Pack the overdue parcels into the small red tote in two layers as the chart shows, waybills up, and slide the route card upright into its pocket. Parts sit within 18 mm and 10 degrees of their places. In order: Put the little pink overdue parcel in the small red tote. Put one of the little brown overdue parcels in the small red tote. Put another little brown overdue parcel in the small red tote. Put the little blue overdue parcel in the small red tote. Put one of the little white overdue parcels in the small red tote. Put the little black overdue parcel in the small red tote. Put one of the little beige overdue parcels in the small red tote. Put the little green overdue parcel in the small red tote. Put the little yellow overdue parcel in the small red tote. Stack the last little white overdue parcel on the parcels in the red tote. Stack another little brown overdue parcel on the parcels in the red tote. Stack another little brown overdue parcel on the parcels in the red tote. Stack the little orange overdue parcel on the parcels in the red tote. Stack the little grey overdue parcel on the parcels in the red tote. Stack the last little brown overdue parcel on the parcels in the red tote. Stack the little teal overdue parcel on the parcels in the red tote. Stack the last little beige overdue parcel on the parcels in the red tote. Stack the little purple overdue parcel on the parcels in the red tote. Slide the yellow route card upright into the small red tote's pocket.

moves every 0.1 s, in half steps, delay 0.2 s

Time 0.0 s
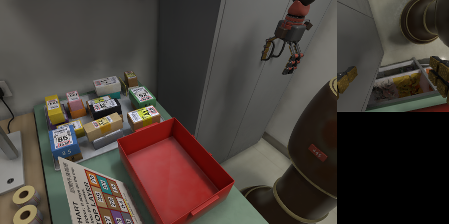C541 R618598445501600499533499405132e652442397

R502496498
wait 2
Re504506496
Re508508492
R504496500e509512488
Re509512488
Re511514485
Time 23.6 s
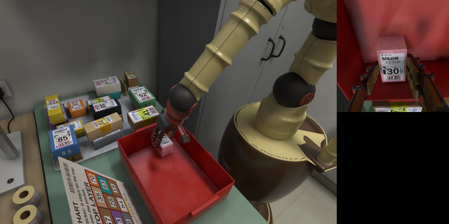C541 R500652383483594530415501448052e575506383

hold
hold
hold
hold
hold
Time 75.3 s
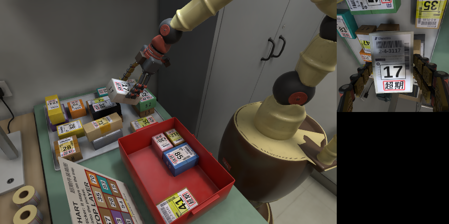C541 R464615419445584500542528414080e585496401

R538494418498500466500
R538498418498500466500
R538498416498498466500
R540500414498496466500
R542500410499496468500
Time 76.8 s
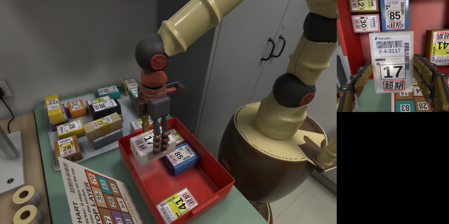C541 R492620353500600501552501415080e577495382

R516506463
R509502484
hold
hold
hold
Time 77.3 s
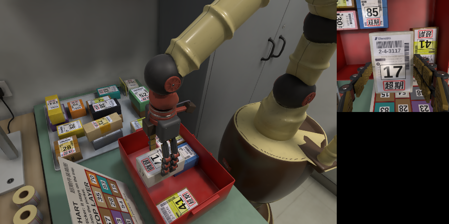C541 R497624340500600501552501415080e577496378

R506506504
R508520504
R508542504
R502554502
R502562502
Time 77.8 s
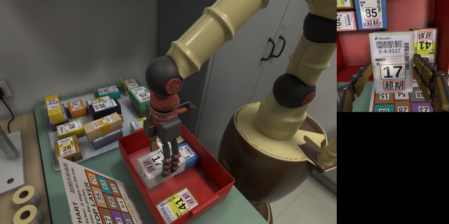C541 R498626341500600500552500415080e576496377

R502562502
R502562504
R502560504
R500554502
R500546502
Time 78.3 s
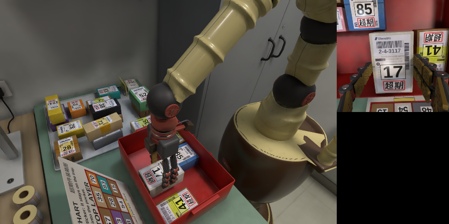C541 R499642341500600501552500415080e569501374

R500534502
R500526502500500500514
R500512500500500500505
hold
hold
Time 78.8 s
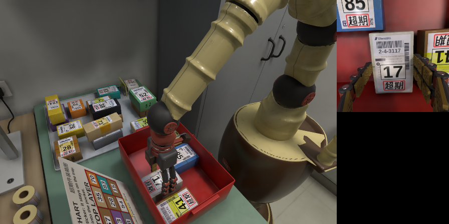C541 R498654341500600501552500415080e562507371

hold
hold
hold
hold
R500498504498500500500
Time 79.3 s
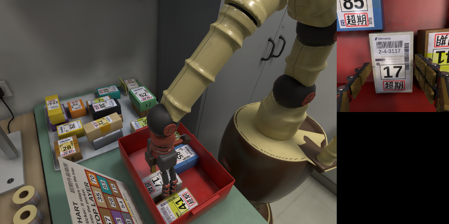C541 R498655340500600501552500415085e562507370

R500496504494500498500
R502494506492500494500
R502490506488500493500
R500490506486500491500
R500490504488500493500
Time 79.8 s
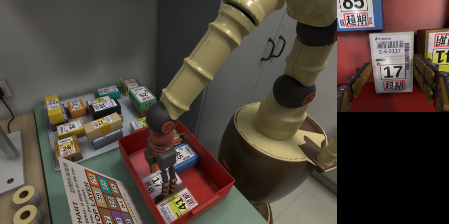C541 R498654341502600497552497415085e561507372

R502494502492500494496
R506496496
R510496490
R513496485498500500506
R513496485
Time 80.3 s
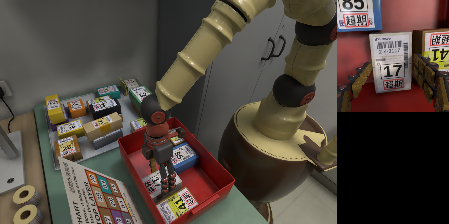C541 R499653341508599489552486416085e560507374

R510496492
hold
hold
R500498502
hold
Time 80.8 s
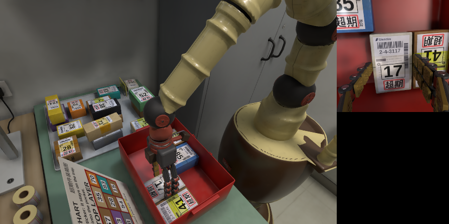C541 R501653338508599488552486416081e561507373

hold
R500476504
R498450506502500502500
R498420506508500506500
R498404506512500507495
R491396516514500509500
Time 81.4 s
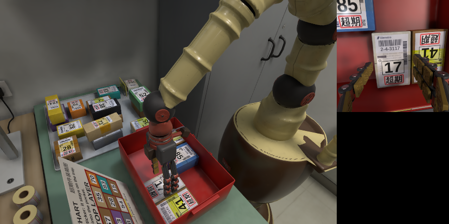C541 R500647338507599489552487415081e564505374

R477404533514500507500
R457438560510500504505
R440474583506500502500
R430500595504502500500
R430502595
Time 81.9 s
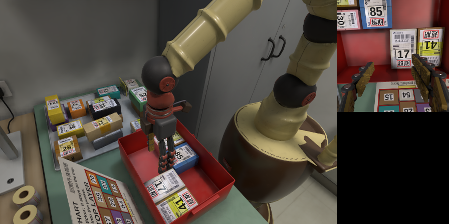C541 R494627346501600499552499415076e574497379

R432502593
R434500593
R432502595
R430502595502502502500
R430504595
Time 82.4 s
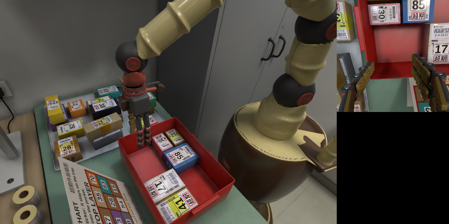C541 R476627369501600500552499415076e564500385

R432504593
R432502593
R434502593500502502500
R434502593
R434502593502502502500
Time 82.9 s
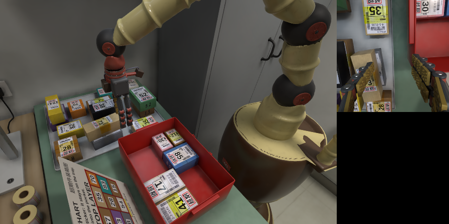C541 R458629393501600500551499414076e551506393

R432500591
R434502587
R439500579
R451502568
R464498552502502502500
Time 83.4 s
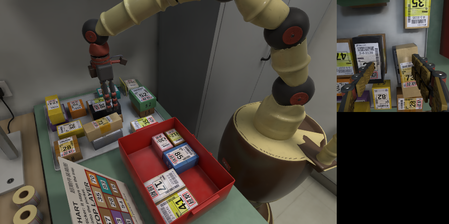C541 R441630416501600500550499413076e537516403

R476498535
R489496517
hold
hold
R502496498
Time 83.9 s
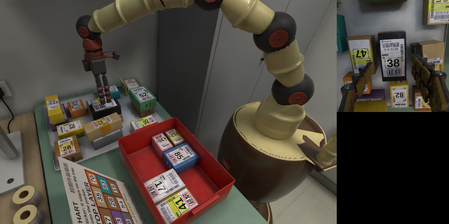C541 R433630427501600500549500413076e530524409

R502500500
R502514500
R504530498
R504544498500498500500
R502544498500498500484
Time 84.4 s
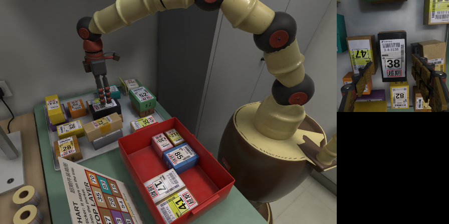C541 R433633427501600500549500413076e530524409

R502536498
R504526498
R504514500
hold
hold
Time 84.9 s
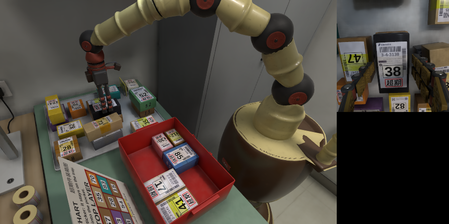C541 R433643426501600500550500413076e527528410

hold
hold
hold
R502496498500500500493
R502496498500500500504
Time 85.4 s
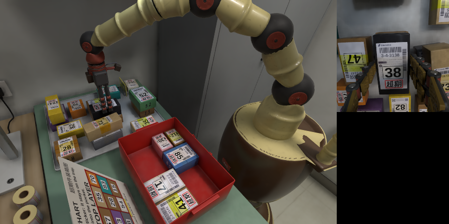C541 R433643426501600500550500413066e527529410

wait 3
R504496498
R504494496
hold
R504494496
hold
hold
R504474500
